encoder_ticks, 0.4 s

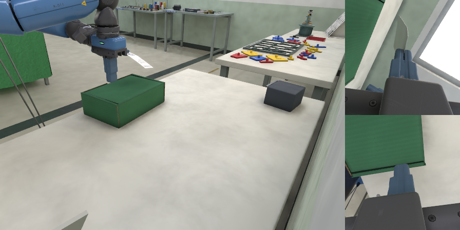R joints -16 5 98 0 -102 -32, 452 -108 155, 1 1 -100, 74 -67 0, 0. L joints -6 -18 97 79 -25 19, 491 76 189, 82 -51 -25, 34 8 94, 0. Torso joints 817. Base. Camera 509 -842 408, 16 87 -47, 99 -16 4
1867,2102,3167,2051,883,1685,0,1976,1846,3146,2950,1760,2269,0,817,0,0,2048

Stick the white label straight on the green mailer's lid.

1867,2109,3158,2052,875,1686,0,1838,1849,3126,2848,1776,2196,0,817,0,0,2048
